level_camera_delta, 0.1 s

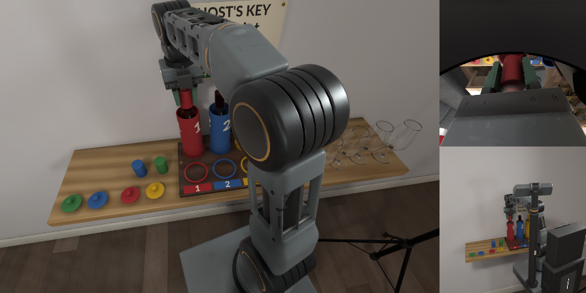R -95 349 465, 0 100 0, 95 0 33, 36. Base. Camera 592, 0 77 64, 100 0 0

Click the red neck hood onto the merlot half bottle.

R501513500500500500464 B500500500
